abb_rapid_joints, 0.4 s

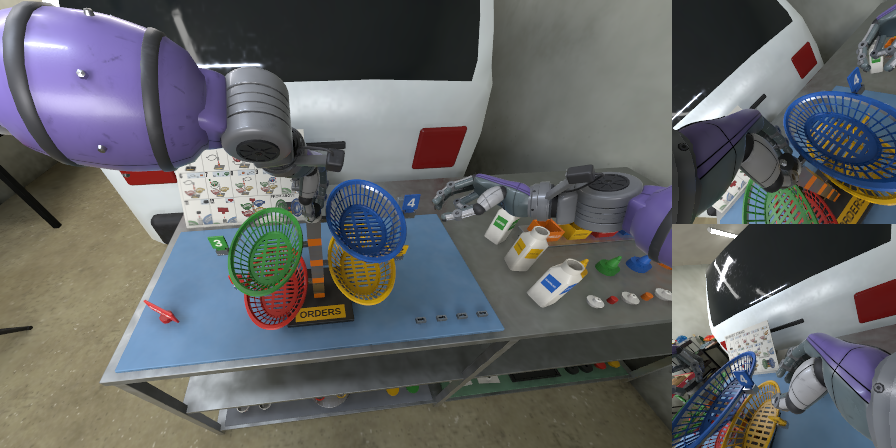R joints 93 81 -93 98 157 -29 -12, 491 -262 1067, 0 87 -50, 100 -1 0, 24, tips 15 27 125, 24 66 125, 6 66 125, -10 40 66. L joints 129 27 -109 111 68 -60 73, 492 -7 1094, 0 1 -100, -94 34 0, 24, tips 17 -25 124, 24 -62 126, 6 -64 125, -10 -41 57. Torso joints 492. Base. Head -6 44. Camera 135 -10 1389, 72 -8 -69, -11 -99 0
T_ROB_R: MoveAbsJ [92.7,80.8,-93.0,98.4,157.0,-28.9,-12.1], vmax, fine, tool0;
T_ROB_R: g_MoveTo 23.7;
T_ROB_R: Set_thumb [14.5,27.3,124.7];
T_ROB_R: Set_index [24.1,65.9,125.1];
T_ROB_R: Set_middle [6.1,66.1,125.3];
T_ROB_R: Set_ring [-9.9,40.3,65.6];
T_ROB_L: MoveAbsJ [128.5,27.3,-109.4,110.7,67.8,-59.6,73.1], vmax, fine, tool0;
T_ROB_L: g_MoveTo 23.6;
T_ROB_L: Set_thumb [17.4,-24.6,124.3];
T_ROB_L: Set_index [23.8,-62.2,125.5];
T_ROB_L: Set_middle [5.8,-64.2,124.8];
T_ROB_L: Set_ring [-9.9,-41.4,57.0];
Set_torso [491.6];
Set_base [0.0,0.0,0.0];
Set_head [-6.2,43.6];

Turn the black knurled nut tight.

T_ROB_R: MoveAbsJ [93.0,80.8,-93.0,98.6,156.6,-28.8,-11.6], vmax, fine, tool0;
T_ROB_R: g_MoveTo 23.5;
T_ROB_R: Set_thumb [14.6,27.3,124.8];
T_ROB_R: Set_middle [6.1,65.4,125.3];
T_ROB_R: Set_ring [-9.9,40.3,65.7];
T_ROB_L: MoveAbsJ [123.4,33.6,-105.3,101.5,96.1,-44.6,9.0], vmax, fine, tool0;
T_ROB_L: g_MoveTo 8.8;
T_ROB_L: Set_thumb [14.8,-43.1,119.3];
T_ROB_L: Set_index [22.1,-52.3,122.1];
T_ROB_L: Set_middle [5.7,-56.9,122.1];
T_ROB_L: Set_ring [-9.9,-42.3,56.3];
Set_torso [490.7];
Set_base [-0.1,0.0,0.0];
Set_head [-6.3,43.5];
